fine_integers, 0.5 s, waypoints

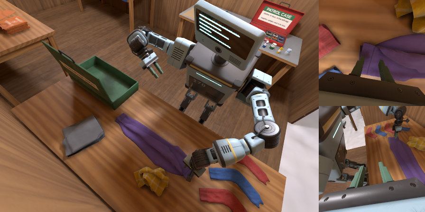R 317 -264 309, 0 82 -57, 100 0 0, 40. L 597 184 45, 0 1 -100, -19 -98 -1, 40. Base. Camera 923 78 941, -53 -26 -81, -57 81 11
31741,-26386,30927,-16445,-16394,-8603,4007,59749,18440,4485,-31185,3044,70,4035,0,0,0

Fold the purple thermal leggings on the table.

31743,-26389,30930,-16444,-16396,-8613,4007,59767,18471,1366,-31191,3031,50,4035,3,-9,1
